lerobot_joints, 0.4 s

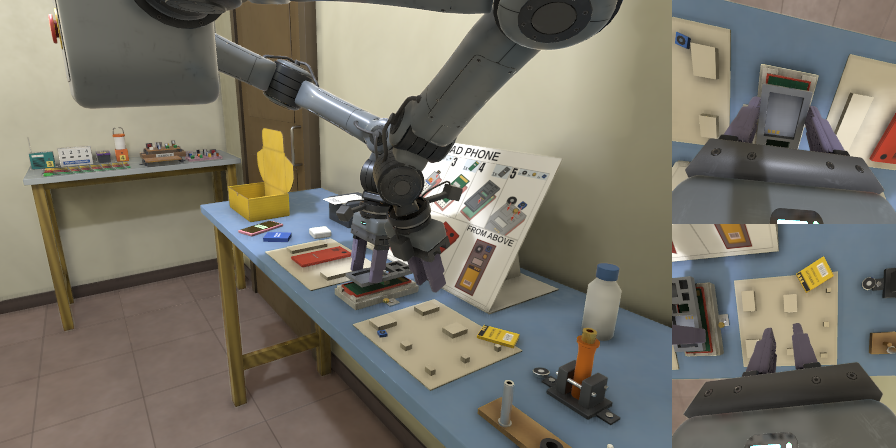R joints 83 48 -124 121 -43 -43 -35, 401 -209 1052, 39 4 -92, 10 -100 0, 26. L joints 68 4 -103 70 -72 -7 155, 408 -1 989, -17 0 -99, 1 100 0, 64. Torso joints 671. Base. Camera -99 -756 1382, 47 83 -30, 86 -50 -2
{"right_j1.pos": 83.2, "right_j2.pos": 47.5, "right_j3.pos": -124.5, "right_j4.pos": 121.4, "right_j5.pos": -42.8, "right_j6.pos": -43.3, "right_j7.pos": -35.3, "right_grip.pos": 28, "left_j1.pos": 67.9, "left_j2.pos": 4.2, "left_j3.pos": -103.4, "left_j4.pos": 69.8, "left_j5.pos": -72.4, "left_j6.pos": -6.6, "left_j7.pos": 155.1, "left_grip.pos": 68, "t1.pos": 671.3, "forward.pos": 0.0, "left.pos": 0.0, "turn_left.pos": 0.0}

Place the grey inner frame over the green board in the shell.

{"right_j1.pos": 83.2, "right_j2.pos": 47.5, "right_j3.pos": -124.5, "right_j4.pos": 121.4, "right_j5.pos": -42.8, "right_j6.pos": -43.3, "right_j7.pos": -35.3, "right_grip.pos": 28, "left_j1.pos": 67.1, "left_j2.pos": 4.4, "left_j3.pos": -105.1, "left_j4.pos": 71.1, "left_j5.pos": -70.6, "left_j6.pos": -7.3, "left_j7.pos": 156.4, "left_grip.pos": 62, "t1.pos": 671.3, "forward.pos": 0.1, "left.pos": 0.0, "turn_left.pos": 0.0}
